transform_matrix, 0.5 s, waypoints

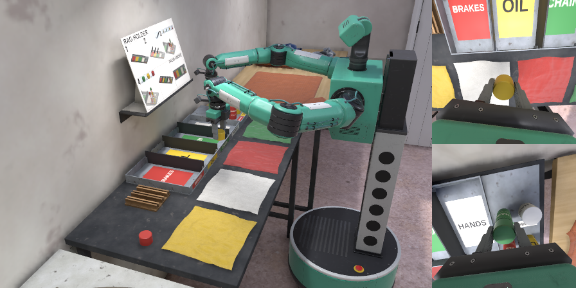R 783 -117 127, -1 -1 -100, -1 -100 1, 44. L 557 394 192, -1 0 -100, -25 -97 1, 42. Base. Camera 45 1757 922, 32 -82 -47, -94 -35 -3
right matrix: 1.000 -0.012 -0.007 0.783 -0.012 -1.000 -0.007 -0.117 -0.007 0.008 -1.000 0.127; gripper: 0.044
left matrix: 0.969 -0.245 -0.009 0.557 -0.245 -0.969 -0.004 0.394 -0.008 0.006 -1.000 0.192; gripper: 0.042
base: 0.000 0.000 0.000

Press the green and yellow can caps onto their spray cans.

right matrix: 1.000 -0.013 -0.005 0.784 -0.013 -1.000 -0.005 -0.118 -0.005 0.005 -1.000 0.117; gripper: 0.041
left matrix: 0.973 -0.231 -0.014 0.557 -0.231 -0.973 -0.004 0.393 -0.013 0.007 -1.000 0.192; gripper: 0.040
